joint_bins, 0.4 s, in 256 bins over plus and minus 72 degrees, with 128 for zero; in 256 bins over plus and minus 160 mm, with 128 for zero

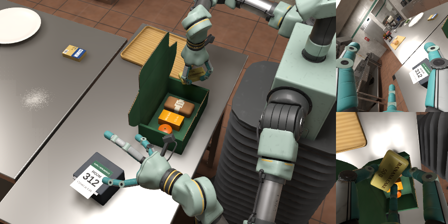R joints 95 13 -82 112 -123 124 104, 379 -3 1030, -2 -6 -100, -69 72 -3, 52, tips 0 -42 146, 23 19 144, -23 19 144. L joints -17 53 64 128 105 -70 87, 401 490 1189, 97 -20 -11, -22 -92 -31, 142, tips 0 82 147, 71 -41 147, -71 -41 147. Torso joints 370. Base. Camera 80 957 2019, 24 -59 -77, -91 -41 3

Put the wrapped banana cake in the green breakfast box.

123 115 128 114 117 135 169 67 128 128 128 128 128 128 128 128 128 128 128 128 128 128 128 128 255 128 128 128 128 128 128 128 128 128 128 128 128 128
